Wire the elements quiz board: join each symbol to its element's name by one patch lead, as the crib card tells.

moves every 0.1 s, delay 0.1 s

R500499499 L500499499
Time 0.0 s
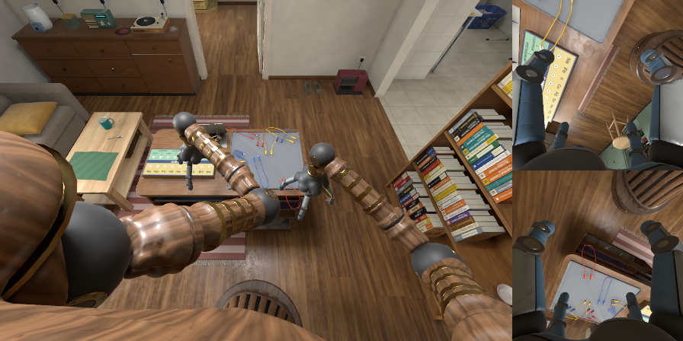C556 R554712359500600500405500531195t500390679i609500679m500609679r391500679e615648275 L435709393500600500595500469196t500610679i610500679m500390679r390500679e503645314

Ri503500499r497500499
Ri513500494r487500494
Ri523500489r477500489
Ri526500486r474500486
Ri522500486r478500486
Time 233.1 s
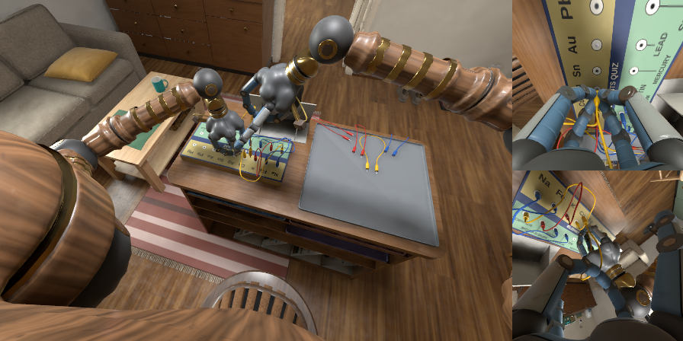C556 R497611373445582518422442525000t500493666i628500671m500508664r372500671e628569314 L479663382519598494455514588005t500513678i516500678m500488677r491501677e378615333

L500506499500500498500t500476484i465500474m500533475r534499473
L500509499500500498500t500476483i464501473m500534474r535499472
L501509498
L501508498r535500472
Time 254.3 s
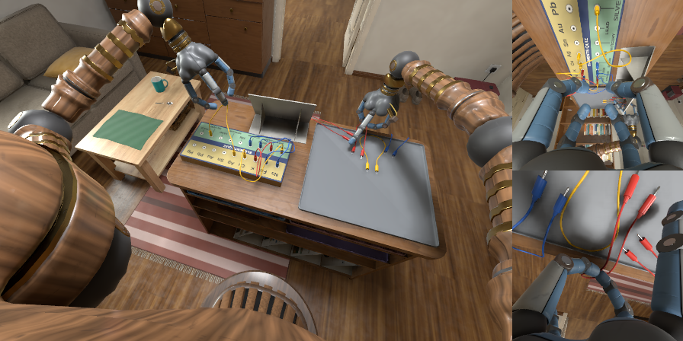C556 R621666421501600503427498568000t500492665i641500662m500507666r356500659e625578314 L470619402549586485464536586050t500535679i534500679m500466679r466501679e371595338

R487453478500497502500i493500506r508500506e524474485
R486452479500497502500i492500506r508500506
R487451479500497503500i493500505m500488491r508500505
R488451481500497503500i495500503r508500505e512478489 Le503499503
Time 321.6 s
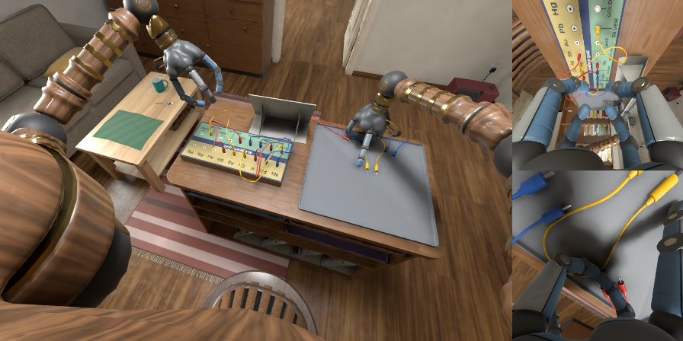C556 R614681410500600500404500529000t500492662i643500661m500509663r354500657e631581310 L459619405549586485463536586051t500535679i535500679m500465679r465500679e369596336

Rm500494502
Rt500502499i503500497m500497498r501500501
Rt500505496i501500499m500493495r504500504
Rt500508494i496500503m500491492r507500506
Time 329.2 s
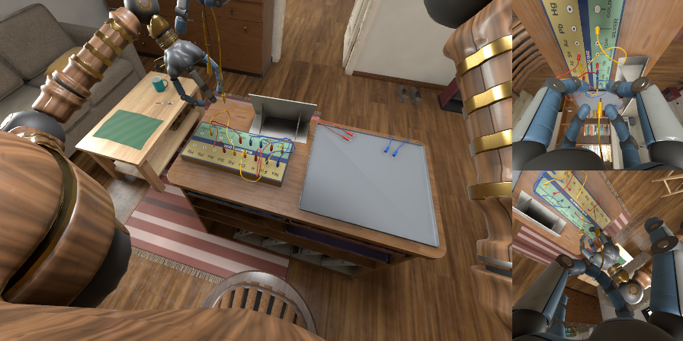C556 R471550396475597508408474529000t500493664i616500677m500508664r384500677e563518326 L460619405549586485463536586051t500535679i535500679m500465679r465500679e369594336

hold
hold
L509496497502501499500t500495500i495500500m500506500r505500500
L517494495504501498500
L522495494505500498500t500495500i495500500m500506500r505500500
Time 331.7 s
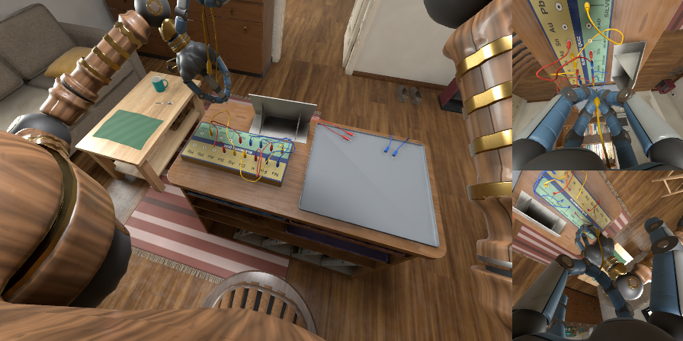C556 R471550396475597508408474529000t500493664i616500677m500508664r384500677e563518326 L472617403552585492465530589005t500512679i514499679m500487679r488500678e371597337

R503505497501500501500 L504505500500500502500
R506512497501500503500 L506513501500500504500
R511522497501500504500 L508524502500499507500
R514529496502500505500e533519505 L509534502500499509500
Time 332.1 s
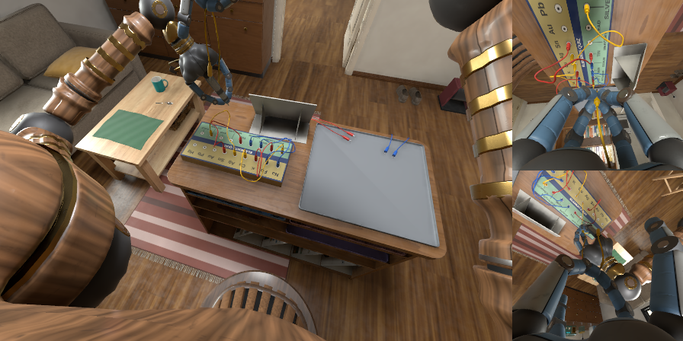C556 R473554396473596509408472529000t500493664i616500677m500508664r384500677e571522327 L473622404548587492464529589005t500512679i514499679m500487679r488500678e374597339

R515534496502500506500e536522504 L508540501501499511500
R515535496501500507500e535525503 L506541501501499511500
R514534495501500507500m500490492 L505542500500499511500
R514534495502500506500 L504542500500499511500e513502510
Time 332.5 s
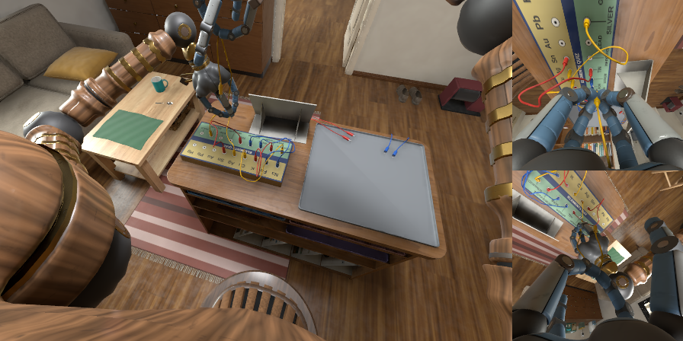C556 R478570395465593511411463528000t500493664i616500677m500508664r384500677e587532328 L475640405534594492459522588005t500512679i514499679m500487679r488500678e378600342

R514534496502500506500 L503534499500500510500i471503481m502530480
R514533495502500507500 L502526499500500508500t500479487i471501481m501531479r526500482
R515533495502500507500e529530496 L500522498
R515535496502500506500e526528495 L498520496
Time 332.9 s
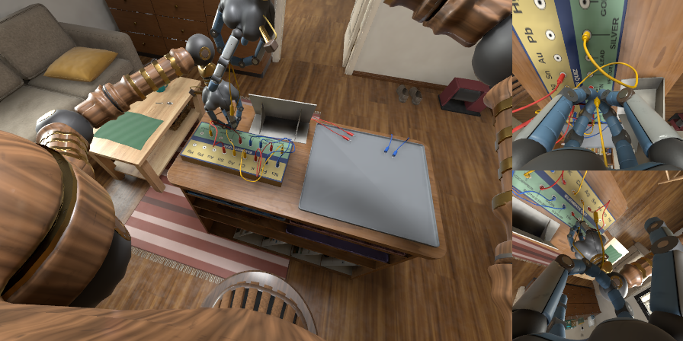C556 R484586394456589515416454527000t500493665i616500677m500507664r384500677e602545326 L476654405522597493456517588005t500512679i514499679m500487679r488500678e381601343

R514535496502500506500e525530494 L497514494
R514534496501500506500 L496508493
R514531496501500505500 L496505493
R511526497501500504500 L496503493
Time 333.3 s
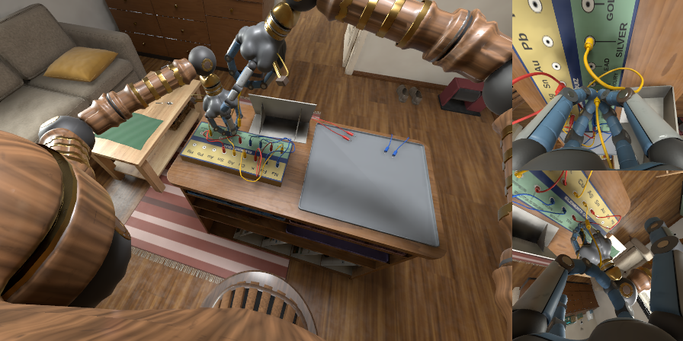C556 R489601393449584517420446526000t500493665i616500677m500507664r384500677e613557323 L474660403522597492456517588005t500512679i514499679m499487679r488500678e379604341

R507518497501500503500 L497501495
R505511498501500502500 L498500496
hold
hold
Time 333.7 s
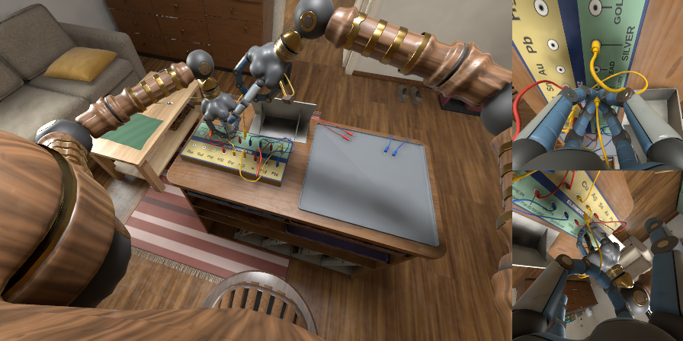C556 R492609393445582518422442525000t500493665i616500677m500507664r384500677e616563321 L473661401522597492456517588005t500512679i514499679m499487679r488500678e378605339

hold
hold
R501500498
Re500499500
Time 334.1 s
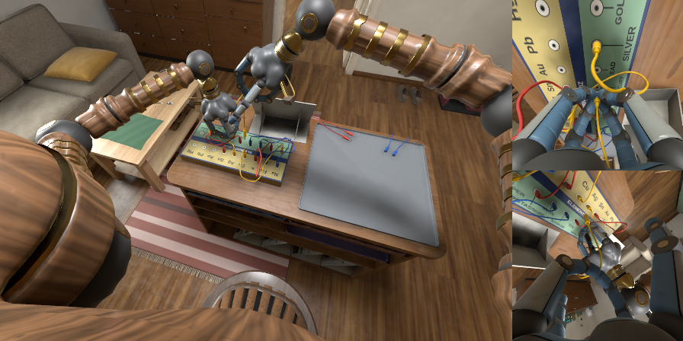C556 R492609393445582518422442525000t500493665i616500677m500507664r384500677e616563321 L473661401522597492456517588005t500512679i514499679m499487679r488500678e378605340

hold
hold
hold
hold
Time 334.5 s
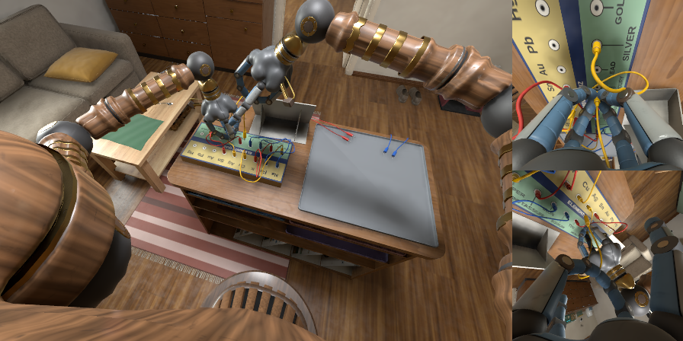C556 R492610393445582518422442525000t500493665i616500677m500507664r384500677e617563321 L473662401522597492456517588005t500512679i514499679m499487679r488500678e378605339

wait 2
L500499499
L500500499
L500501499
L500502499
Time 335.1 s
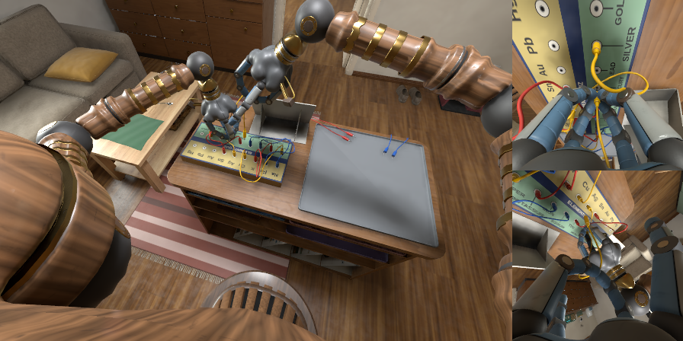C556 R492610393445582518422442525000t500493665i616500677m500507664r384500677e617563321 L473663401522597492456517588005t500512679i514499679m499487679r488500678e378606339

L500502499
L500502499
L501503498
L501503498
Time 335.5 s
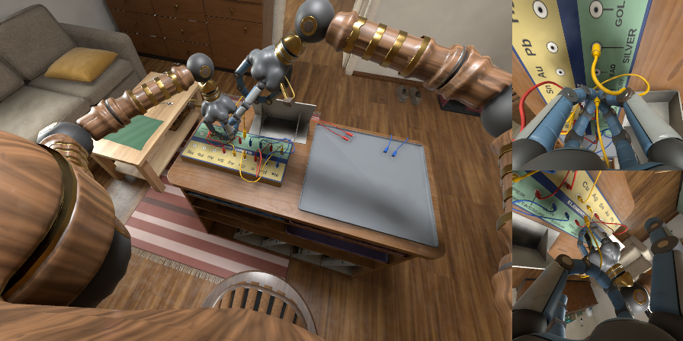C556 R492610393445582518422442525000t500493665i616500677m500507664r384500677e617563321 L472664402522597492456517588005t500512679i514499679m499487679r488500678e378606339

hold
hold
L501504498501500502500t500476484i467501476m501535475r530500478
L502506498502500503500t500473481i463501471m501539470r534500473
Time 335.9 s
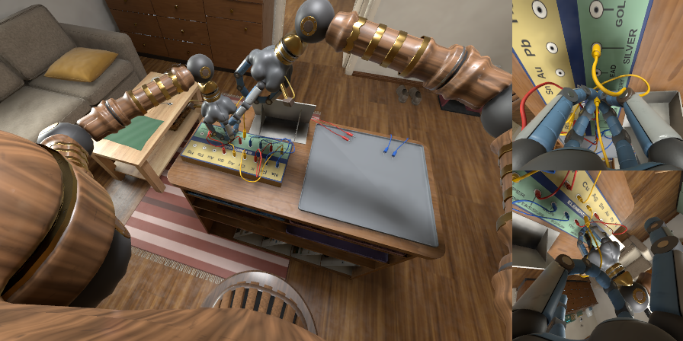C556 R492610393445582518422442525000t500493665i616500677m500507664r384500677e617563321 L472665402521598493456516588005t500512679i514499679m499487679r489500678e378606339

L502508498502500502500t500472480i462501470m501540469r535500472
L501509498
R500499499
hold
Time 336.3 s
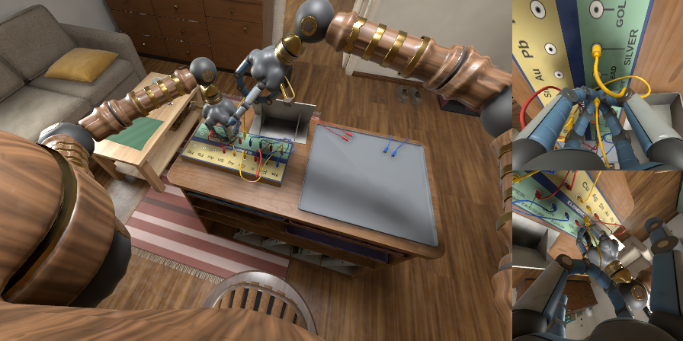C556 R492610393445582518422442525000t500493665i616500677m500507664r384500677e616563322 L472667402519598495455513588005t500511679i514498678m499487679r489500677e378607339

L501502499
L501499499
hold
hold
Lt500477483i467502474m501535473r530500476
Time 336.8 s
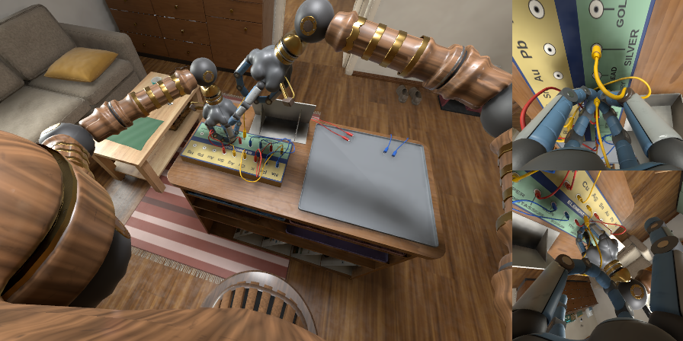C556 R492610393445582518422442525000t500493665i616500677m500507664r384500677e616563321 L473667401519598495455514588005t500512679i514498678m499487679r489500677e379607339

Lt500494493i487502489m501514488r510500490
Lt500514499i512502498m501488498r486500499
L500498499t500521501i521501501m501478501r477500502
Lt500523502i523501502m501475502r474499504
Lt500516501i521501503m501477502r484500503
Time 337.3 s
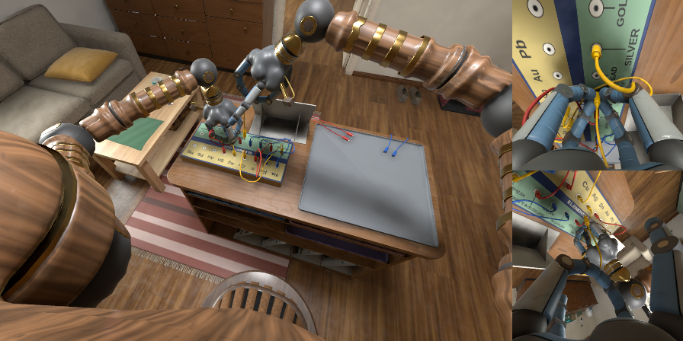C556 R492610393445582518422442525000t500493665i616500677m500507664r384500677e616563321 L472666401519598495455514588032t500528678i525500677m499476677r474500677e378607339

Lt500505500i515501502m501484501r495500501
Li512501502m501489501
L500497498t500495499i498501500m501504499r507500498
L500490498t500487495i482501494m501521493r519500492
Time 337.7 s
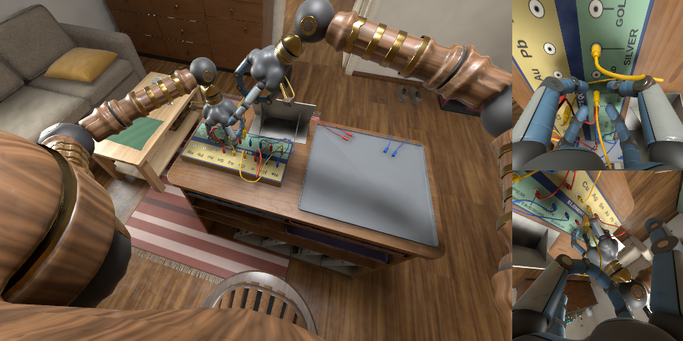C556 R492610393445582518422442525000t500493665i616500677m500507664r384500677e616563321 L472666401519598495455514588058t500536678i537500677m499459678r465500679e378607339

L500479498t500478489i468500485m501534484r530500483
L501468499t500481490i470500484m500530485r527500484
L501462499t500511505i513500507m500487507r484500507e500479511
L501459499i525500513m500476513r472500514
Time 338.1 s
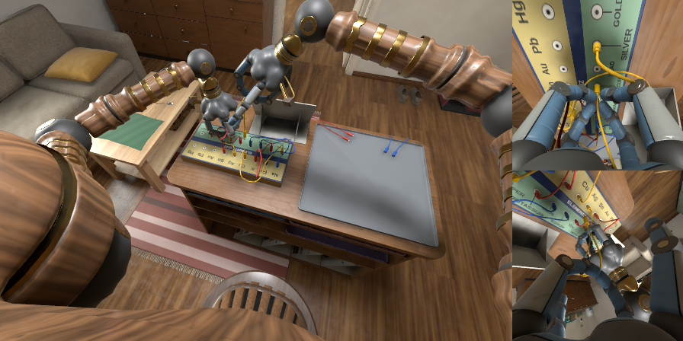C556 R492610393445582518422442525000t500493665i616500677m500507664r384500677e617563321 L473656401519598495455513588007t500516669i511501666m500489666r491501666e378600341

R501497499 L499456499499500499500i526499512m500475512r470499513
R499495501 L497457499498500496500i510500504m500490504r489500504
R496493504500501500500 L491461500497500493500t500501501i502500501m500498501r499500501e493490498
R493489508500503500500 L483465501497500490500r503500499e488493492
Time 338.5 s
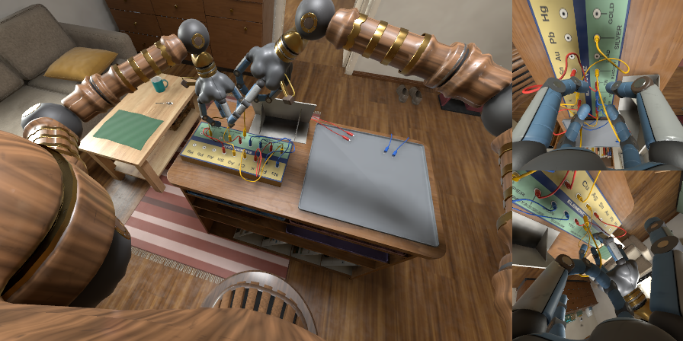C556 R491608394445582518422442525000t500493665i616500677m500507664r384500677e615562322 L471636401523597494456516588051t500534678i536500679m500464679r462500680e375593342

R489486511500504500500 L473475501496500489500
R485484513500505500500 L464489501496500490500
R481486514500506500500e477487510 L460501502496500490500
R479488515501506500500e474488511 L460507502496500490500
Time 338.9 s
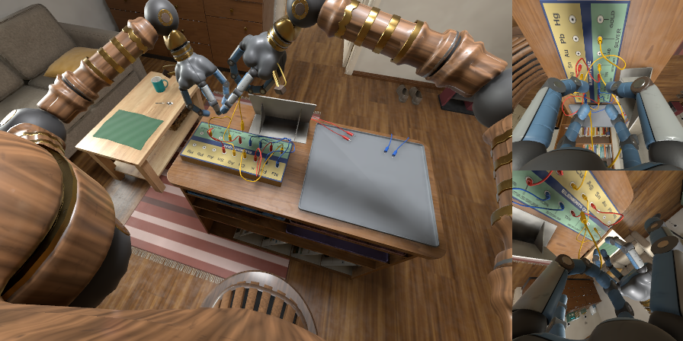C556 R486602399447582521424443531000t500493665i616500677m500507664r384500677e607557326 L459628402538592489459528587050t500534679i535500679m500465679r465500679e367596333

R476490514501506500500e472492511 L460510502497500490500
R474493511501506500500e470494511 L460512502497500490500
R472496509501506500500e471495509 L461513502496500490500
R471499507501506501500e469496510 L463512502497500491500
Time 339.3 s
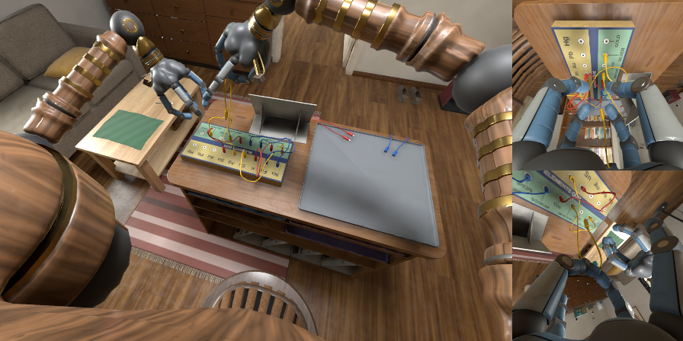C556 R474599406449582526427443537000t500493665i616500677m500507664r384500677e595553330 L441633404552584484465539585050t500534679i535500679m500465679r465500679e363605323

R471502505500506501500e471498508 L469510501498500493500
R471503502500506500500e470498507 L479507500498500495500
R471506499501506500500e471498506 L488503500499500498500
R472507497501506500500 L496500499
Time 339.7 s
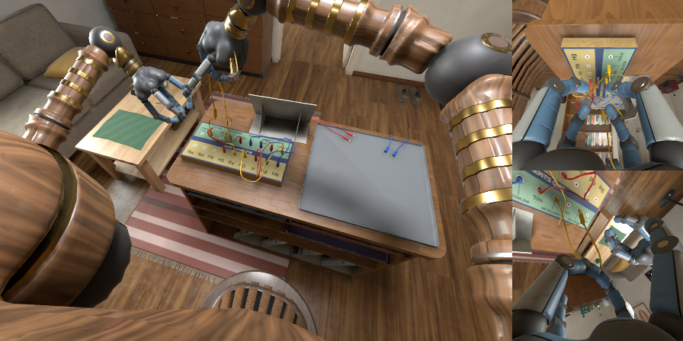C556 R461600409452582530431443544000t500493665i616500677m500507664r384500677e583551333 L429637404561577481469545584050t500534679i535500679m500465679r465500679e362608319

R476506495501505500500
R480506494501504500500 L501499498500500500500
R485505494501503501500
R491504495500502501500
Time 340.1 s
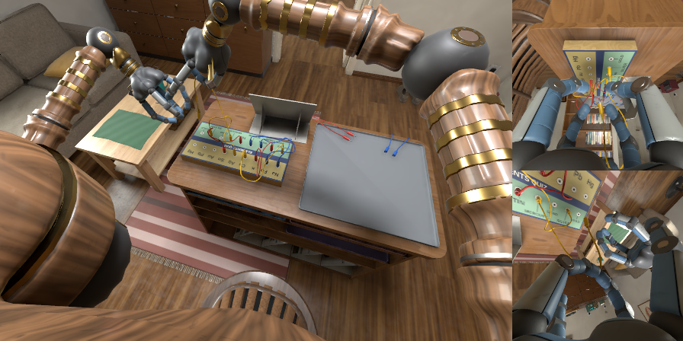C556 R451604407454582534434443549000t500493665i616500677m500507664r384500677e576551334 L429637404561577481469545584050t500534679i535500679m500465679r465500679e362608319

R496502496500501500500
hold
hold
hold
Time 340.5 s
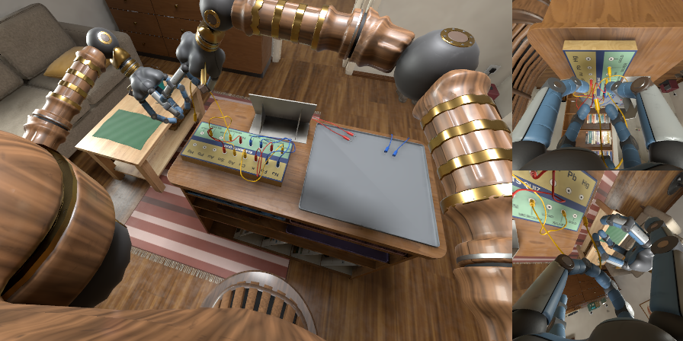C556 R449605406454582535435443550000t500493665i616500677m500507664r384500677e574551334 L429637404561577481469545584050t500534679i535500679m500465679r465500679e362608319

hold
hold
hold
hold
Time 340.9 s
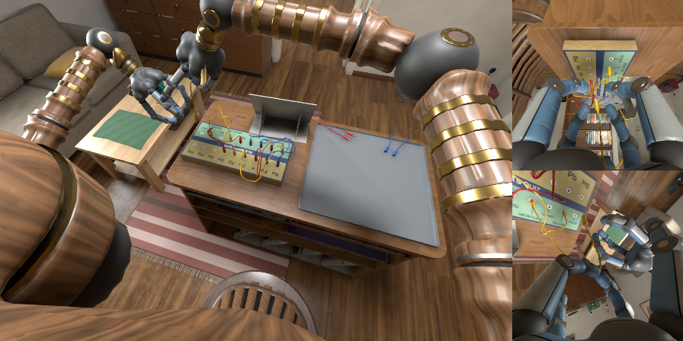C556 R449605406454582535435443549000t500493665i616500677m500507664r384500677e574551334 L429637404561577481469545584050t500534679i535500679m500465679r465500679e362608319

hold
hold
hold
hold
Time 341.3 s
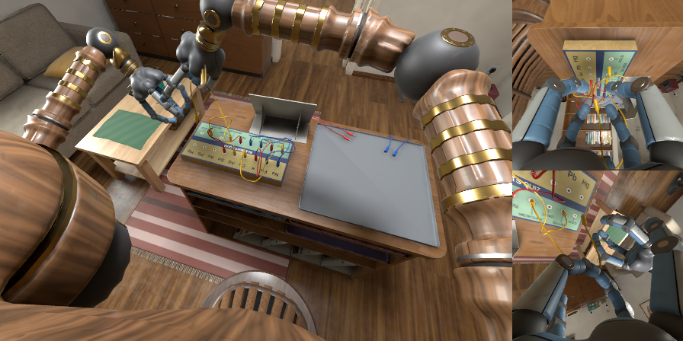C556 R449605406454582535435443549000t500493665i616500677m500507664r384500677e575551334 L429637404561577481469545584050t500534679i535500679m500465679r465500679e362608319

L508497497498500502500t500495500i494500500m500505500r505500500
L516496494496501503500e501486511
L522497492495501504500t500495500i494500500m500506500r505500500e499478513
L523497492494500504500t500495500i494500500m500506500r505500500e503482515
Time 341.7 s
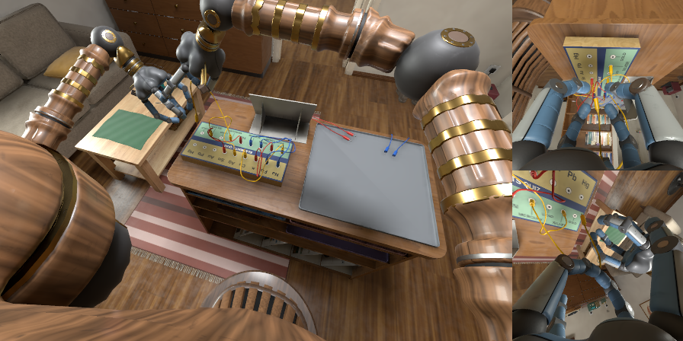C556 R449605407454582535435443549000t500493665i616500677m500507664r384500677e575551334 L433636403559578477469548582042t500530679i531500679m500469679r469500679e361603322

L523497492493500504500t500495500i494500500m500506500r505500500
L522498492494500504500t500495500i494500500m500506500r505500500
L517499494496501503500t500495500i493500500m500506500r505500500
L511499496497501502500t500495500i493500499m500506499r505500500
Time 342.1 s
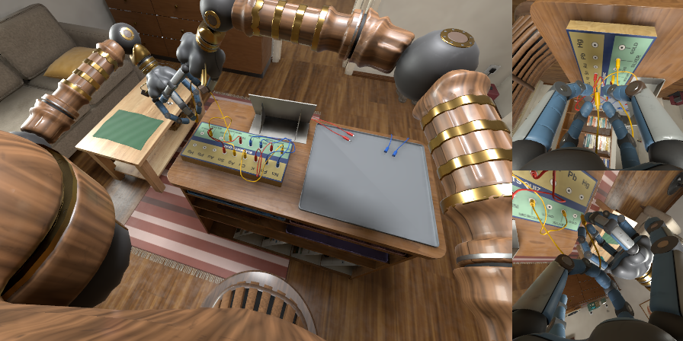C556 R449605406454582535435443549000t500493665i616500677m500507664r384500677e574551334 L443636400554579469466553577030t500524679i524500680m500475679r474500679e364600327

L506498497t500495500i493500499m500506499r505500500
Lt500495500i493500500m500506500r506500500
Lt500495500i495500500m500505500r506500500
Lt500495500i494500500m500505500r506500500
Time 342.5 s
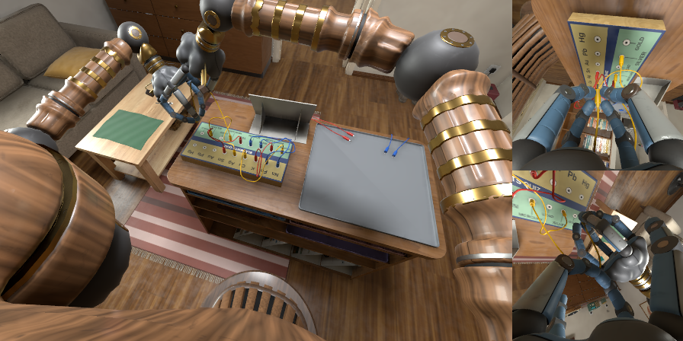C556 R449605406454582535435443549000t500493665i616500677m500507664r384500677e574551334 L445636399553579468465555576017t500518679i516500680m500482679r480500679e365600328

Lt500495500i493500500m500506500r506500500
Lt500499499i494500499m500501499r501500499
Lt500493496i489500493m500511494r512500494
Lt500486491i479500485m500521486r522499486
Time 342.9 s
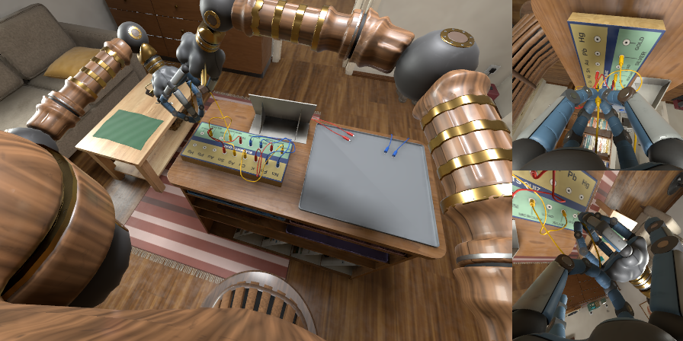C556 R449605406454582535435443549000t500493665i616500677m500507664r384500677e574551334 L445636399553579468465555576011t500515679i512500681m500485679r483500680e365600328

Lt500481487i472500478m500528480r530499479
Lt500482488m499527481r529499480
Lt500483489i473500480m498526482
Li474500481m498525483r527500482
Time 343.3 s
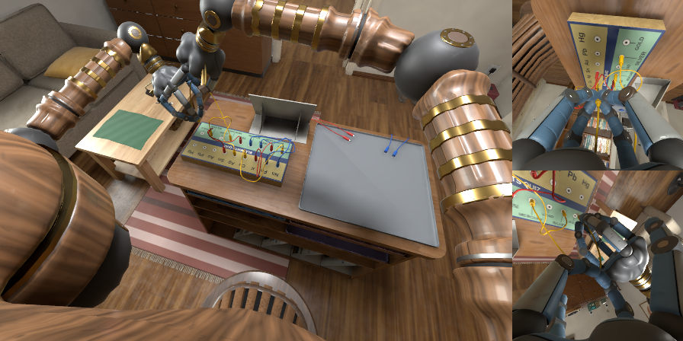C556 R449605406454582535435443549000t500493665i616500677m500507664r384500677e574551334 L445636399553579468465555576005t500512677i511500678m501487677r485500678e365600328

hold
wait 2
R500500498 L498500497501500501500
R500502497 L496501496502500502500
R500506496499498501500 L494503495503500503500
